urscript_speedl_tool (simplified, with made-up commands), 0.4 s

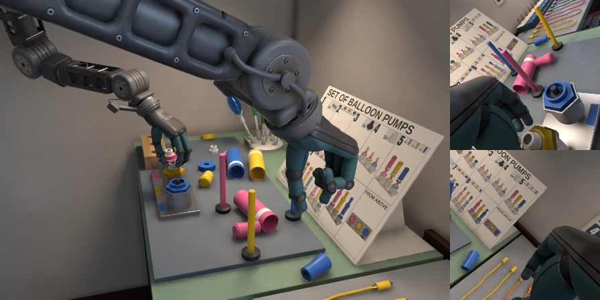R 119 271 472, -1 100 1, 85 1 52, 14, tips 15 26 124, 15 68 125, 7 43 74, -10 40 66. L -143 418 935, 7 100 -1, -90 7 43, 32, tips 15 -23 124, 23 -70 125, 7 -70 126, -10 -40 66. Base. Camera 1285, 0 38 92, 100 1 0

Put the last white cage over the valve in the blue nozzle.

right: speedl(in_tool([0.000, 0.000, 0.000, 0.00, 0.00, 0.00]), a=5)
right: rq_move(217)
right: set_thumb([0.000, 0.000, 0.000])
right: set_index([0.000, 0.000, 0.000])
right: set_middle([0.000, 0.000, 0.000])
right: set_ring([0.000, 0.000, 0.000])
left: speedl(in_tool([-0.148, 0.029, -0.047, -0.06, -0.03, -0.72]), a=5)
left: rq_move(172)
left: set_thumb([0.000, 0.000, 0.000])
left: set_index([0.000, 0.000, 0.000])
left: set_middle([0.000, 0.000, 0.000])
left: set_ring([0.000, 0.001, 0.002])
set_base([0.000, 0.000, 0.000])
